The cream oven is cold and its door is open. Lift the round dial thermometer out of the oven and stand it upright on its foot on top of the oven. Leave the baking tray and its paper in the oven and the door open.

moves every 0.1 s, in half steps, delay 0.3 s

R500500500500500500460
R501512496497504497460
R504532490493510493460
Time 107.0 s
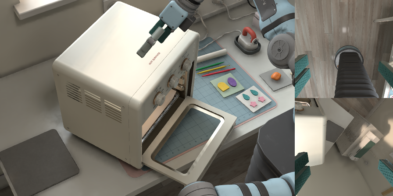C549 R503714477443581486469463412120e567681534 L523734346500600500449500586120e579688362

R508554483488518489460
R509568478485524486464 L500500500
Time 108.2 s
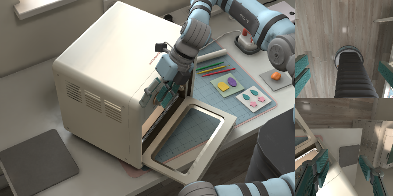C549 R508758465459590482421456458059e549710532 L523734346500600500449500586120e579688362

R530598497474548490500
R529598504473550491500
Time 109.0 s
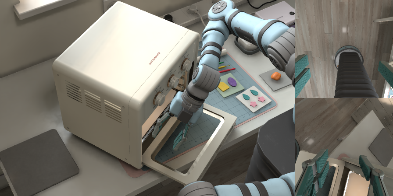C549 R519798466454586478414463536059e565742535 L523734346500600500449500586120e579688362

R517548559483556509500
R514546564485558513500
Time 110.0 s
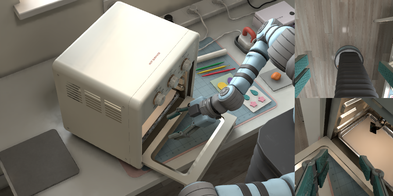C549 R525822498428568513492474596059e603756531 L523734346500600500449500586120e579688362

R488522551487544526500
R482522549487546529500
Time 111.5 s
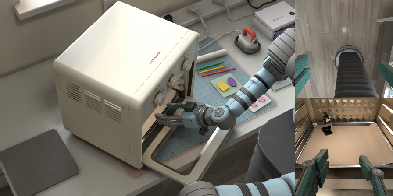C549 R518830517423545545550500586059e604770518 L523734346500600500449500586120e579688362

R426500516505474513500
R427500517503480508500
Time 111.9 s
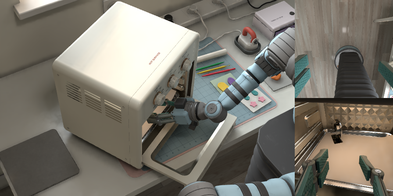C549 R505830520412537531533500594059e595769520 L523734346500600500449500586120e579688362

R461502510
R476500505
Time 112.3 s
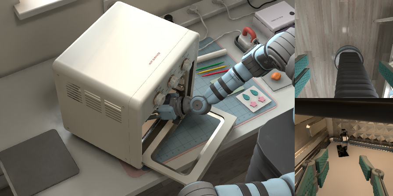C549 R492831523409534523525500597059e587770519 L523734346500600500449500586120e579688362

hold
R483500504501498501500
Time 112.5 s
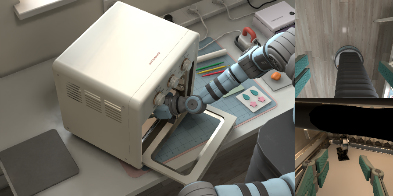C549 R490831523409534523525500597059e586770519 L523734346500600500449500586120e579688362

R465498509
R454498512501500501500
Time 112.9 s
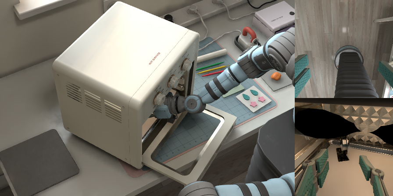C549 R488830524409533523524500597059e583771518 L523734346500600500449500586120e579688362

R457496512
R464498510
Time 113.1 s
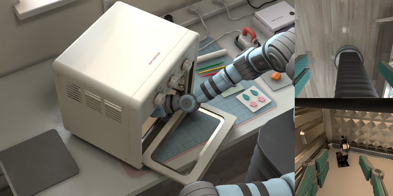C549 R483830525408533523524500597059e579771516 L523734346500600500449500586120e579688362

R468498508501500501500
R473500508
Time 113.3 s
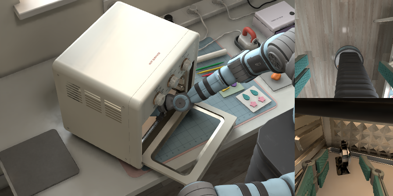C549 R478830527408532523524500597059e575772514 L523734346500600500449500586120e579688362

R479504505
R485510505
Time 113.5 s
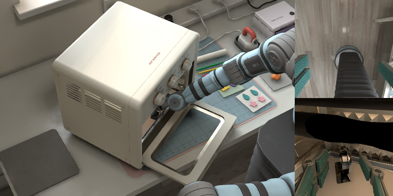C549 R474830528408532523524500597059e571772512 L523734346500600500449500586120e579688362

R489512503
R493512502
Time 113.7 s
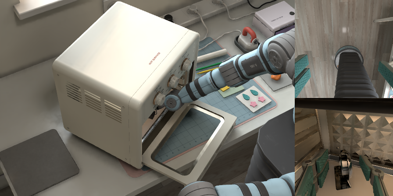C549 R471830528408531523524500597059e569772510 L523734346500600500449500586120e579688362

R497512500
hold
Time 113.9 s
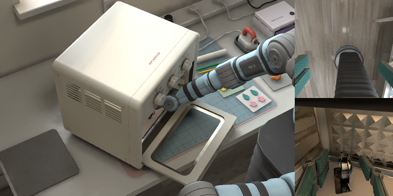C549 R470831529408531523524500597059e566772507 L523734346500600500449500586120e579688362

hold
R500500500499500499500
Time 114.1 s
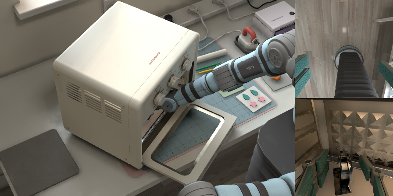C549 R469832529408531523524500597059e564773505 L523734346500600500449500586120e579688362

hold
hold
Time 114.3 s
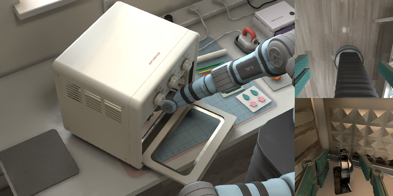C549 R469833529408531523524500597059e564773505 L523734346500600500449500586120e579688362

R500500500500500500460
R500500500500500500460
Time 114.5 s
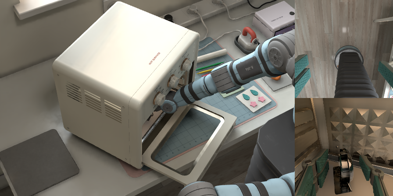C549 R469833529408531523524500597059e564773505 L523734346500600500449500586120e579688362

R500498500500500500460
R500498500500500500460
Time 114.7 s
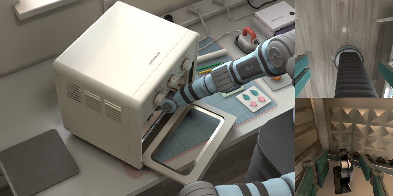C549 R469833529408532523524500597059e564773505 L523734346500600500449500586120e579688362

R500500500500500500471
hold
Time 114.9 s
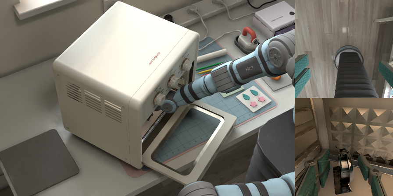C549 R469833529408532523524500597039e564773505 L523734346500600500449500586120e579688362

R501500499
R503494500
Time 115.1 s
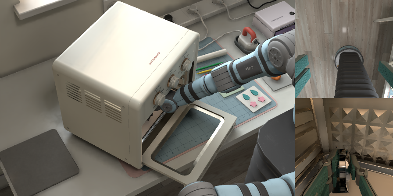C549 R469833529408532523524500597018e564773505 L523734346500600500449500586120e579688362

R503490500 L500500500
R504486498501500501500
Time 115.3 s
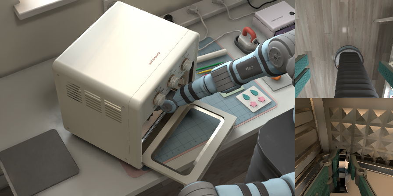C549 R469833529408532523524500597018e564773505 L523734346500600500449500586120e579688362

R508486497
R517488496
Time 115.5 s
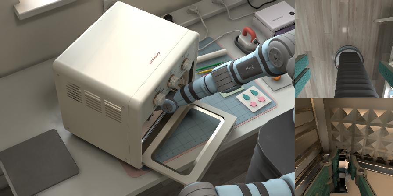C549 R469832529408532523524500597018e565772507 L523734346500600500449500586120e579688362

R524490495
R531494490500500500500
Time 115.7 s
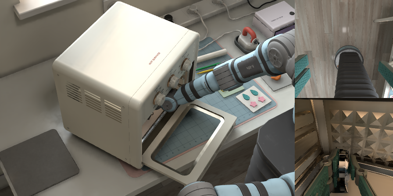C549 R470831529408531523524500597018e567772509 L523734346500600500449500586120e579688362

R539498487
R547500484500502500500
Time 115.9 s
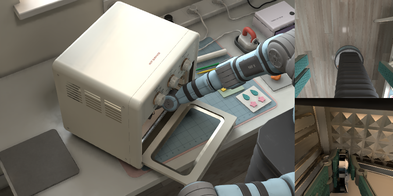C549 R472830528408531523524500597018e570772511 L523734346500600500449500586120e579688362

R554496476500506500500
R560490470500510503500
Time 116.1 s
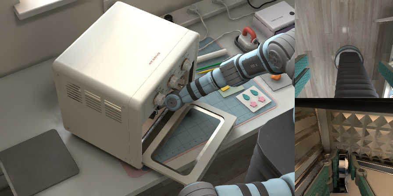C549 R475830527408532523524500597018e575772513 L523734346500600500449500586120e579688362

R566484466500512503500
R569478460501514501500
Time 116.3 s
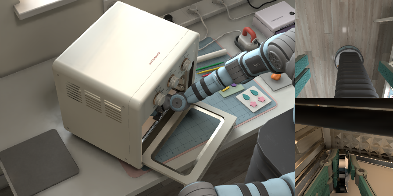C549 R480830525409532524526500597018e580772515 L523734346500600500449500586120e579688362

R570476456501518501500
R571474452500520503500
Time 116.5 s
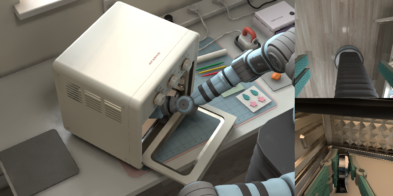C549 R487829522410532528530500596018e586772517 L523734346500600500449500586120e579688362

R571476449500524503500
R571478446500526503500
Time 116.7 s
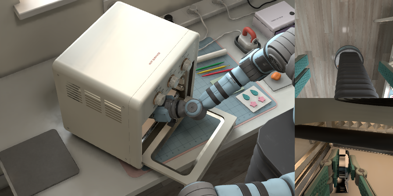C549 R494827518411533533535499594018e592772516 L523734346500600500449500586120e579688362

R568484446500526503500
R563486446500526503500
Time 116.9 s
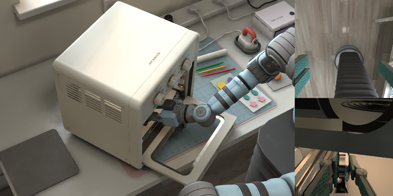C549 R502824513414533539542500591018e598774513 L523734346500600500449500586120e579688362

R553490454503524503500
R533494470501516501500
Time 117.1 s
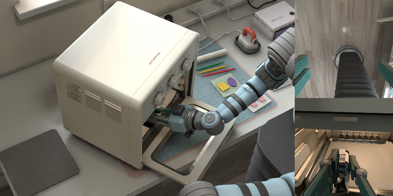C549 R510822507418533547550500587018e604777506 L523734346500600500449500586120e579688362

hold
hold
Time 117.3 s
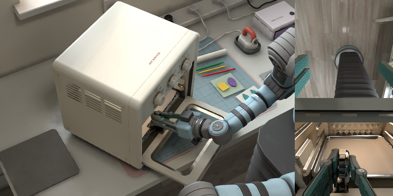C549 R516821502423533555558500582018e609780498 L523734346500600500449500586120e579688362

hold
hold
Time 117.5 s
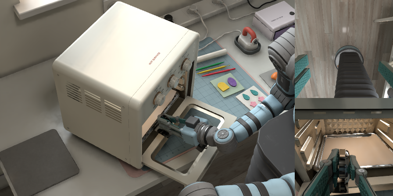C549 R519821499425532558561499579018e610781495 L523734345500600500449500586120e579688362

hold
R515476498503496506500
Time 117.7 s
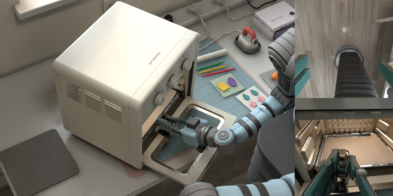C549 R519821499425532558562500579018e610781495 L523734345500600500449500586120e579688362

R530454497505494510500
R545434498509492514500
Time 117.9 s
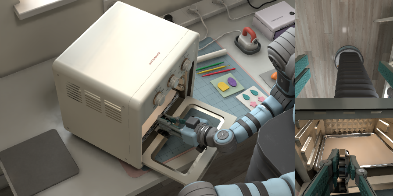C549 R519821500425532558561500579018e610781495 L523734346500600500449500586120e579688362

R555418499511492518500
R559406497512492519500
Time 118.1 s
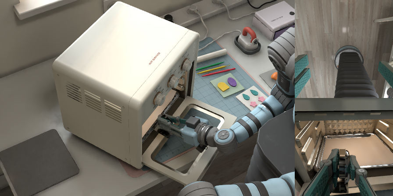C549 R521818499424530557560500580018e614779496 L523735345500600500449500586120e579688362

R557402498512492522500
R548394495514492523500
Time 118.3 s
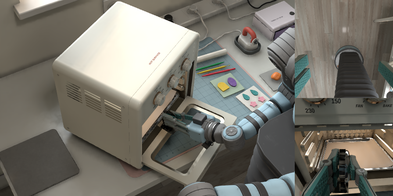C549 R526810499421525556557500582018e622776498 L523735346500600500449500586120e579688362

R534390493517492523500
R515386492518494525500
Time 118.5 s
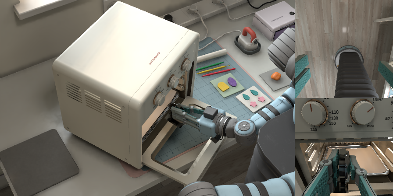C549 R532801498418519554555501584018e630771498 L523734346500600500449500586120e579688362

R498386493520496526500
R477386498518502528500
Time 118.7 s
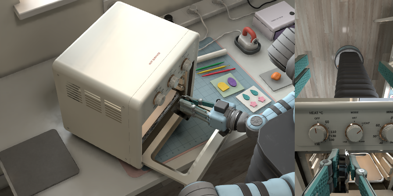C549 R537789498415511552552501585018e637766497 L523734346500600500449500586120e579688362

R458392505515508530500
R437408513508514527500
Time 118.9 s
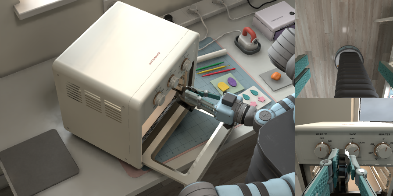C549 R538778497414501550550500586018e639765496 L523734345500600500449500586120e579688362

R419424518502518521500
R406444520495520512500
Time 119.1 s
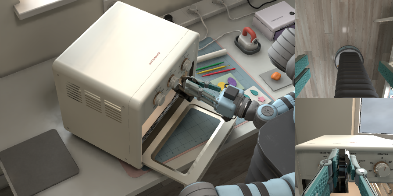C549 R535766497415490551551500586018e633768499 L523734345500600500449500586120e579688362

R400458520490520502500
R399470519487516491500
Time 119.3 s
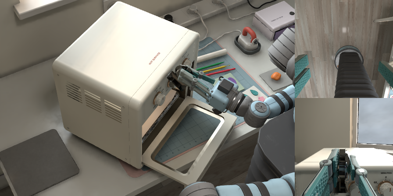C549 R528757499419481555556503583018e618775503 L523734345500600500449500586120e579688362

R400476520487512485500
R406482523486510479500
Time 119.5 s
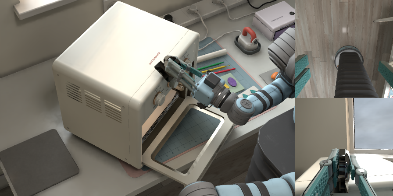C549 R517752501424479561561507579018e600778506 L523734346500600500449500586120e579688362

R413486526483510477500
R425494529480508474500
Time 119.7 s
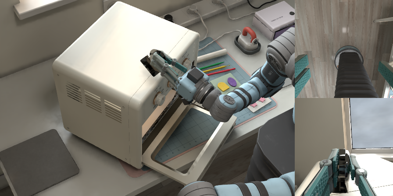C549 R507750503427485566566507575018e583777508 L522734346500600500449500586120e579688362

R436504528479508473500
R450516525478508471500
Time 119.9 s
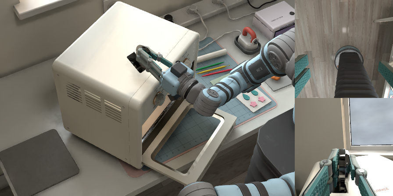C549 R497748506429493570569506572018e570772510 L523734345500600500449500586120e579688362

R465526520476508473500
R481530512478506477500
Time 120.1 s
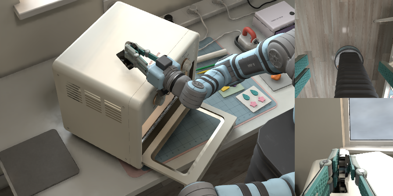C549 R489748509431504572572504569018e561766512 L523734346500600500449500586120e579688362

R493532505484504482500
R499528501491502489500
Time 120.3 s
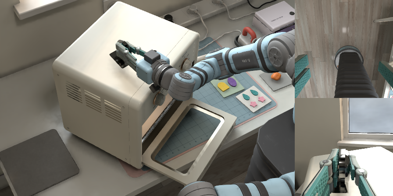C549 R484750512434517574575502566018e556762513 L523734346500600500449500586120e579688362

R500522500
R501512499
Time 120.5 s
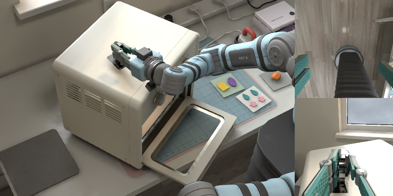C549 R483753513438527573576501565018e554761513 L523734346500600500449500586120e579688362

hold
hold
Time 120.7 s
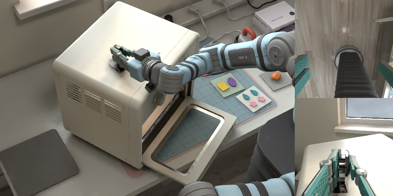C549 R482756513439531573577500564018e554761513 L523734346500600500449500586120e579688362

R500502500
R500502500500500500540
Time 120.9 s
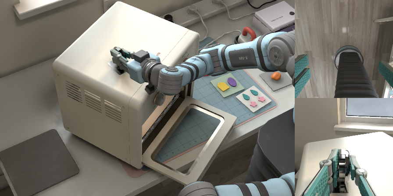C549 R483757513439531573577500564018e554762513 L523734346500600500449500586120e579688362

R500502500500500500540
R500502500500500500540
R500500500500500500540
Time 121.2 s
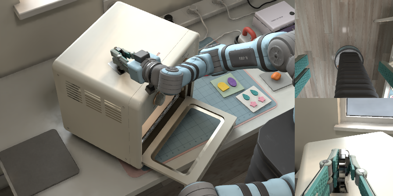C549 R483757513439531573577500564018e554762513 L523734345500600500449500586120e579688362

R501498501500500500540
R501498501500500500540
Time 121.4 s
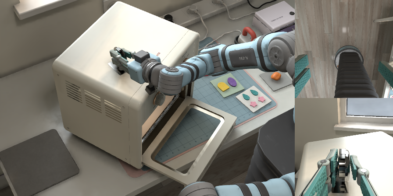C549 R483758513439531573577500564039e554762513 L523734346500600500449500586120e579688362

R501500499500500500537
hold
